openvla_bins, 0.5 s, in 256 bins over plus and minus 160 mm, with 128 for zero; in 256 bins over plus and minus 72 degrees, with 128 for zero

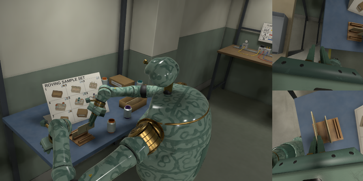R -275 201 1429, -42 91 3, -74 -36 57, 2. L -395 277 1111, -42 59 69, 71 -25 66, 18. Base. Camera 937, 9 -89 -44

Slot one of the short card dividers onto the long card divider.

172 77 180 126 158 141 0 128 128 128 128 128 128 41 128 128 128
